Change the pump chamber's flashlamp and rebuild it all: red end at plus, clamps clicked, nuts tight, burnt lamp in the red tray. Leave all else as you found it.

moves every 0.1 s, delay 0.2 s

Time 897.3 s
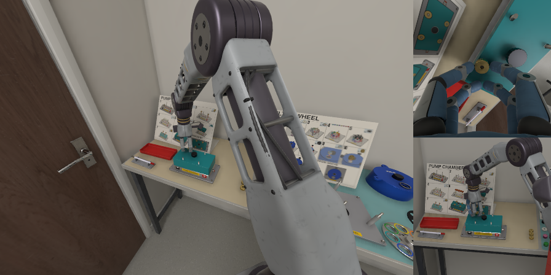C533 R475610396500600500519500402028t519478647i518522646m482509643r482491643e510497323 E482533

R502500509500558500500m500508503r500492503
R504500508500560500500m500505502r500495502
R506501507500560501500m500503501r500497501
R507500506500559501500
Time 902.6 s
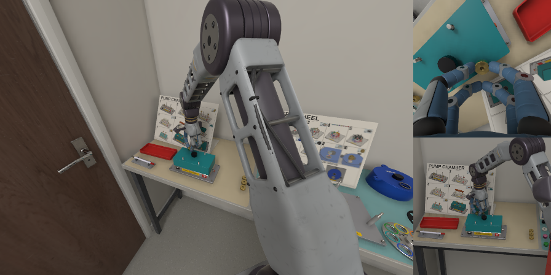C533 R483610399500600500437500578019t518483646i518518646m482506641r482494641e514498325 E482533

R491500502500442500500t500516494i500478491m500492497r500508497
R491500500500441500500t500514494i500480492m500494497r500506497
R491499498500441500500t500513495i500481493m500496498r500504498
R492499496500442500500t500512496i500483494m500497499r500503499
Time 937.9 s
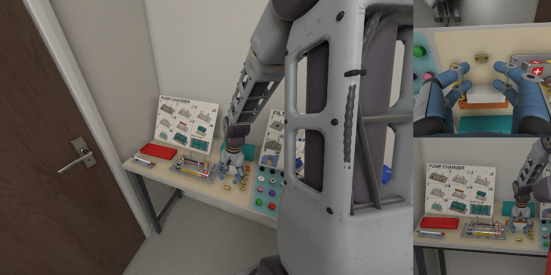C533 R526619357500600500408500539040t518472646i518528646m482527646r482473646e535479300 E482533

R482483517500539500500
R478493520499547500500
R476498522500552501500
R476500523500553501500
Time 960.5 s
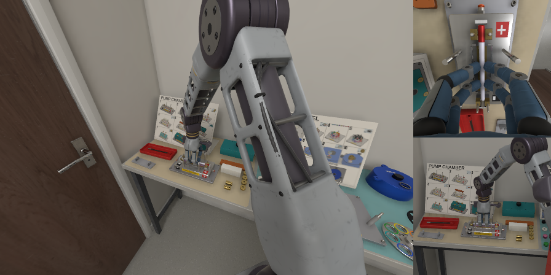C533 R486621384500600500463500407003t518491646i518510646m482510647r482491647e514494320 E482533

hold
Rt500499500m500501500
Ri500501500r500499500
Rt500497500i500503500m500503500r500497500
Rt500494500i500507500m500507500r500492500
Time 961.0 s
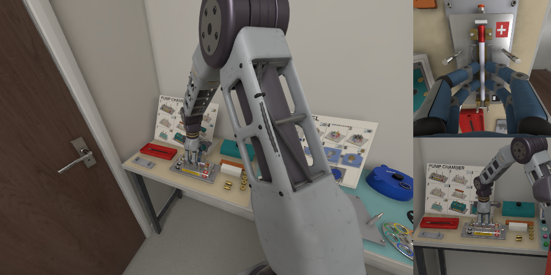C533 R486621384500600500463500407007t518489646i518512647m482512647r482489647e514494320 E482533

Rt500494500i500506500
Rr500495500
Rt500498500
hold
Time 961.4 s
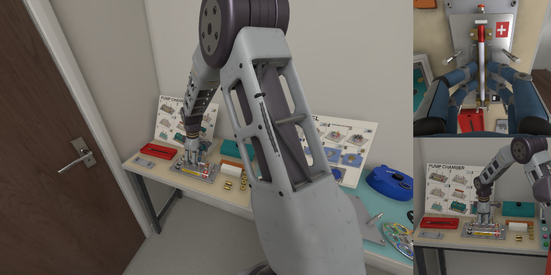C533 R486621384500600500463500407018t518484646i518517647m482517647r482483647e514494320 E482533

R500498500t500498500i500501500m500501500r500499500
R500488500t500495500i500504500m500504500r500496500
R500477500t500492500i500508500m500508500r500492500
R500467500t500493500i500508500
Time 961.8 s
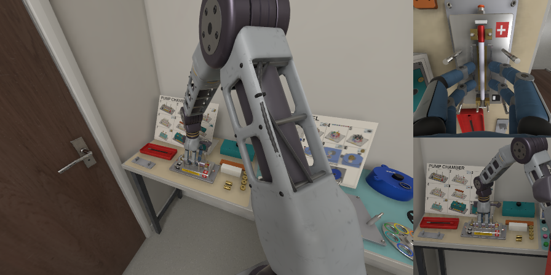C533 R486620384500600500463500407022t518481646i518519647m482519647r482481647e514494320 E482533

R501464499500501500500
R506470497500506500500t500498500
R512481495499513500500
R522491490499523500500
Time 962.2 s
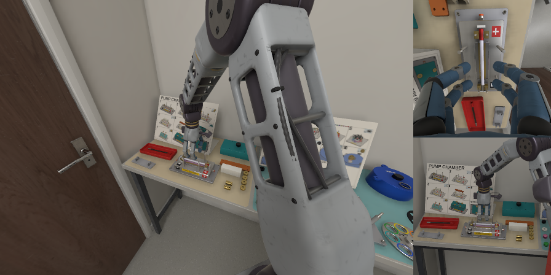C533 R486606384500600501462501408038t518473646i518527647m482526647r482473647e517489314 E482533

R532497484500533500500
R542500480500543500500
R548500477500550500500
R551501476500553500500
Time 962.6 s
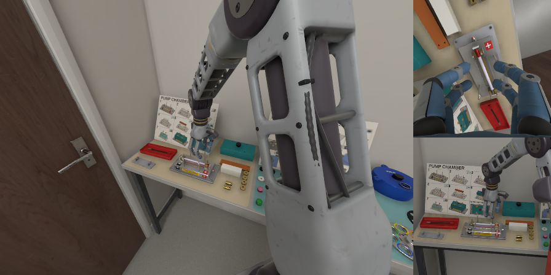C533 R497603378500600500428500430039t518473647i518528647m482527647r482473647e522484308 E482533

R550503476500553500500
R544511479500547500500
R536519482500538500500
R524525488499526500500
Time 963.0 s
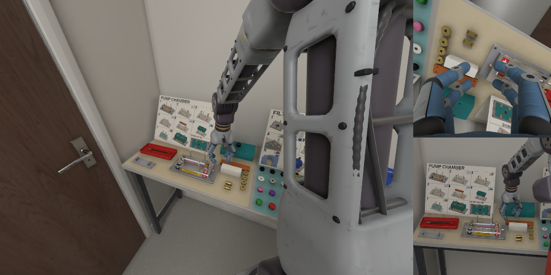C533 R519604368500600500400500501039t518473647i518528647m482527647r482473647e532479299 E482533

R515528493499516499500
R508528497500508499500
R503524498500504500500
R501518499
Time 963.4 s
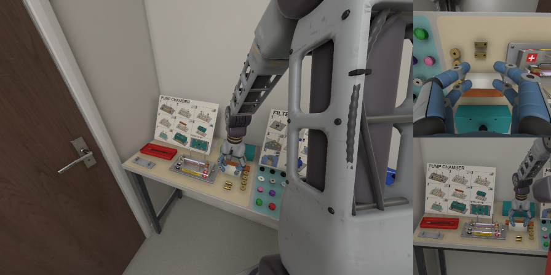C533 R528613364500600500406500534039t518473647i518528647m482527647r482473647e536480301 E482533

R500513499
R500506500
R500502500
hold
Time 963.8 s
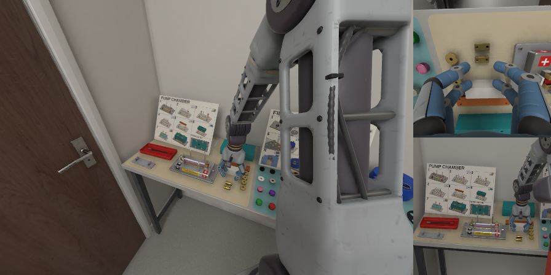C533 R529622363500600500407500538039t518473647i518528647m482527647r482473647e535482308 E482533

hold
R500507501
R500515501
R500518500
R500516500t500502500i500498500m500497499r500503499
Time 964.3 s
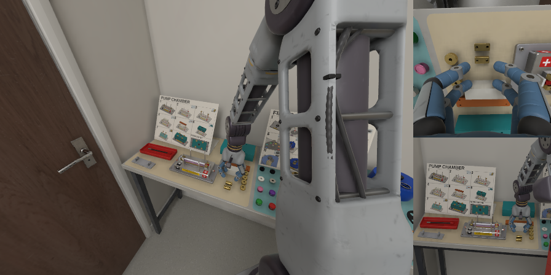C533 R529622363500600500407500538039t518473647i518528647m482527647r482473647e535483309 E482533

R500513500t500505500i500495500m500494499r500506499
R500509500t500508500i500491500
Rt500505500i500495500m500495500r500505500
Rt500502500i500495500m500495500r500504500
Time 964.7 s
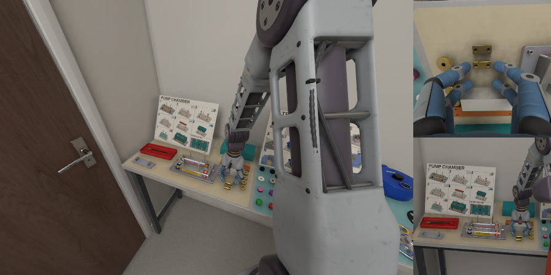C533 R529630363500600500407500538035t518475647i518526647m482524647r482475646e535486315 E482533

Rt500499500i500500499r500504501
Rt500503499i500496498m500498499r500502499
Rt500509497i500488496m500492497r500509497
Rt500514495i500481494m500485494r500515494
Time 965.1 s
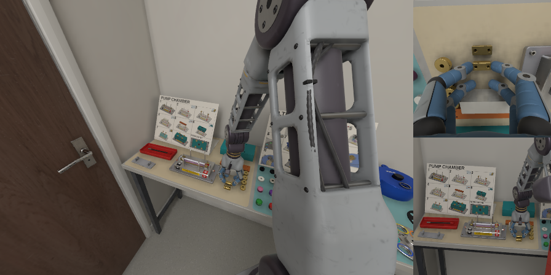C533 R529631363500600500407500538029t518478647i518522647m482519646r482481646e534487315 E482533

R500499500t500515495i500479493m500484494r500516494
R500492500t500515495i500479493
R500483500
R500474500i500478492
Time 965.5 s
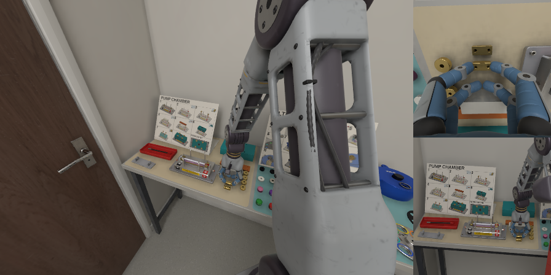C533 R529631363500600500407500538026t518479646i518521646m482507642r482493642e534487315 E482533

R499466500500501500500
R497460501500505500500
R495459503500510500500
R491465506500518500500
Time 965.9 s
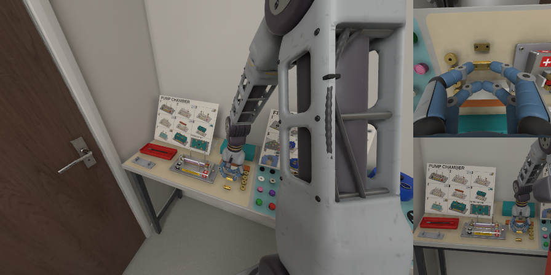C533 R529621363500600500408500538026t518480646i518521647m482506642r482494642e535482307 E482533

R486473508500527500500
R481484510500536500500
R477492512500543500500
R475498514500548501500
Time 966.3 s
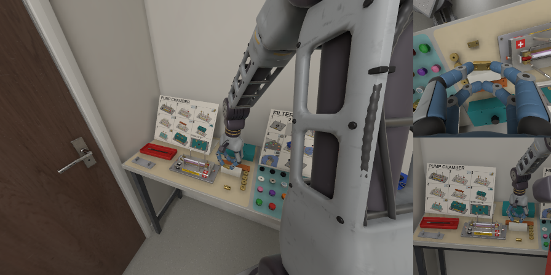C533 R525605366500600500421500561026t518480646i518521647m482506642r482494642e535478297 E482533

R475500514500550501500
R476500514500548501500
R477500513500543500500
R482502510500535500500
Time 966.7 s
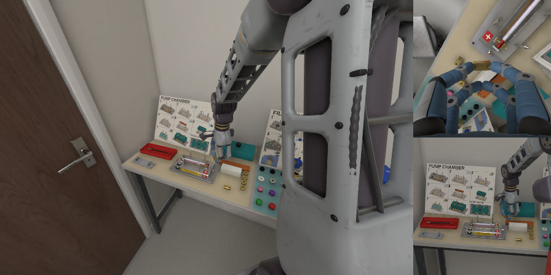C533 R515603371500600500478500598026t518480646i518521647m482506642r482494642e531479300 E482533

R487506507500526501500
R492511504501516501500
R496515502500507500500
R499514500500502500500
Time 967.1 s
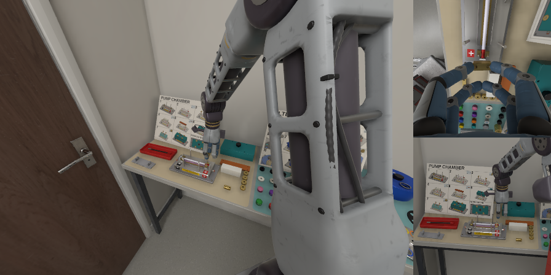C533 R507604376500600500531500595026t518480646i518521647m482506642r482494642e527482305 E482533

R500511500
hold
R500502500
hold
